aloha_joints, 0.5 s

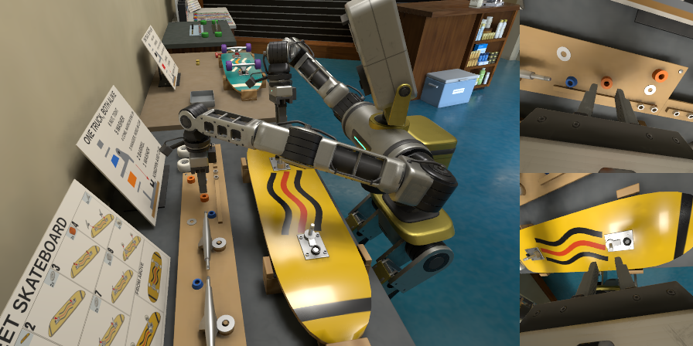R joints 135 52 -97 120 133 -87 70, 305 -134 208, 0 26 -97, -1 -97 -26, 31. L joints 108 -14 -116 30 -55 91 -140, 553 -39 92, 0 0 -100, -1 -100 0, 33. Torso joints 271. Base. Camera 518 749 645, -14 -82 -56, -99 17 -1
[1.886, -0.244, -2.028, 0.525, -0.965, 1.591, -2.450, 0.30, 2.356, 0.909, -1.700, 2.086, 2.329, -1.515, 1.223, 0.28, 0.271, 0.000, 0.000, 0.000]

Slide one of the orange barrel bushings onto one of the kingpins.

[1.835, -0.214, -2.042, 0.611, -0.994, 1.504, -2.410, 0.30, 2.356, 0.909, -1.700, 2.087, 2.329, -1.515, 1.223, 0.28, 0.271, 0.000, 0.000, 0.000]
